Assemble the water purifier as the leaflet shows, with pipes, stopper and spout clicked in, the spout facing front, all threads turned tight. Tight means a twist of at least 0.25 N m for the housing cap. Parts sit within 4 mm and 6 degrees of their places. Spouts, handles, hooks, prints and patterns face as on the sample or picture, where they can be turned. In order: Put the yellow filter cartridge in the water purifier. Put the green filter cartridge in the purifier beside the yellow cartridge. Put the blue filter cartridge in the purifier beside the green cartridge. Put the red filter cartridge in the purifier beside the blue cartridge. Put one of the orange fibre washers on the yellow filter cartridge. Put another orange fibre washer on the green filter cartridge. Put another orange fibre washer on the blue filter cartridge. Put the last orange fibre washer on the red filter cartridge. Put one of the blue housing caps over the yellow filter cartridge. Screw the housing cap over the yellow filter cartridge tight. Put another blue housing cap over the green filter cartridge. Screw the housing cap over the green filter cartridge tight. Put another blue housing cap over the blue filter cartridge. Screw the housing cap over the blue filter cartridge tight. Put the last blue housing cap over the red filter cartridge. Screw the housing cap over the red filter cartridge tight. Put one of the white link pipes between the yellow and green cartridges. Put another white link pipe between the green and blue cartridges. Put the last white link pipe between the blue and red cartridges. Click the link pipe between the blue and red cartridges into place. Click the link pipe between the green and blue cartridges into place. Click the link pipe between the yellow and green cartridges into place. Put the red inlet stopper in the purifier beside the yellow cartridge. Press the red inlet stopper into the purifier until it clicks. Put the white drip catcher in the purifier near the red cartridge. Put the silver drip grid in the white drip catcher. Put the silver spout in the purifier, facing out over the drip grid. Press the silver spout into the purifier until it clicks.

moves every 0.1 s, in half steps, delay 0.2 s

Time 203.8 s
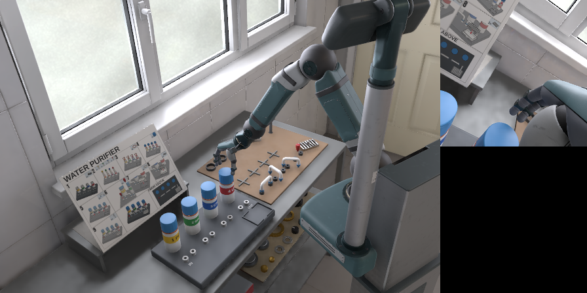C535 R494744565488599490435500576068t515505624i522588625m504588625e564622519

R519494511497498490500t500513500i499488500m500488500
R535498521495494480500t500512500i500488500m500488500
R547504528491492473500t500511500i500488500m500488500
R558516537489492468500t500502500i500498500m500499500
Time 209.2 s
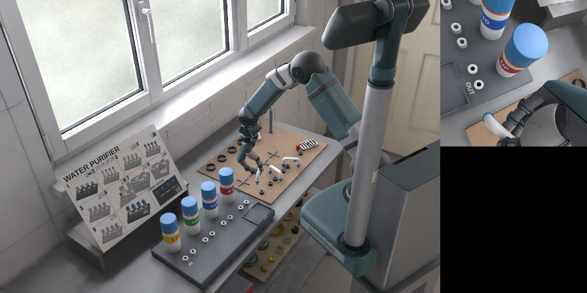C535 R524754572558580488422560517008t515533625i522556625m504557625e560631533

R457450439499436498500
R458460440500436500500
R458470440500436500500
R460480439499436498500
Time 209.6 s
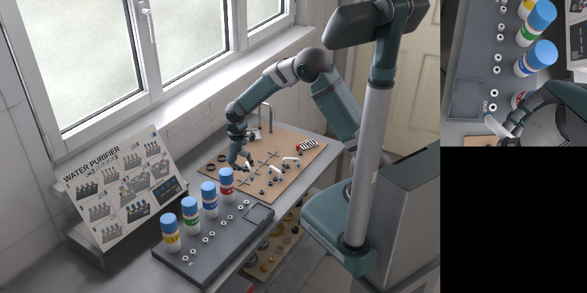C535 R515740560558580517423560477008t515533625i522556625m504557625e560624520

R460490439499436498500
R460498439500436500500
R461504441500436500500
R461510441500436500500
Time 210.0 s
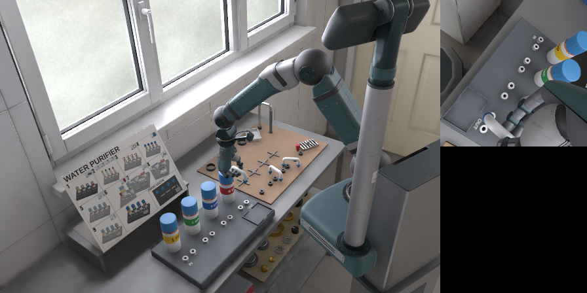C535 R505735547543580543444560443008t515533625i522556625m504557625e559622512

R461520441500436500500
R459530442500436500500
R459540442500436500500
R458550440500436500500
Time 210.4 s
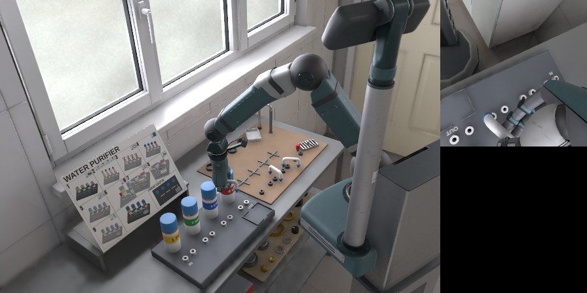C535 R495738534517580558478560423008t515533625i522556625m504557625e555623506

R456554441500436500500
R456556441501436502500
R456558441501436502500
R455556444500436500500
